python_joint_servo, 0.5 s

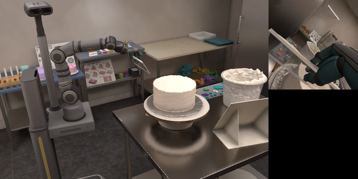R joints 11 -14 -5 100 25 40 -31, 491 -56 389, 37 3 -93, 93 6 37, 0, tips 10 26 105, 18 38 100, 3 40 101. Torso joints 563. Base. Camera 72 -1519 895, 23 88 -42, 96 -27 -4
arm.servo_j([0.190, -0.244, -0.082, 1.740, 0.440, 0.702, -0.537])
arm.gripper.move(0.000)
arm.move_thumb(0.010, 0.026, 0.105)
arm.move_index(0.018, 0.038, 0.100)
arm.move_middle(0.003, 0.040, 0.101)
torso.move(0.563)
base.move(0.000, 0.000, 0.000)

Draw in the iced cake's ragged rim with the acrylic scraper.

arm.servo_j([0.190, -0.243, -0.081, 1.738, 0.439, 0.701, -0.535])
arm.move_thumb(0.011, 0.041, 0.101)
arm.move_index(0.016, 0.030, 0.096)
arm.move_middle(0.004, 0.035, 0.098)
base.move(0.012, 0.102, -0.246)
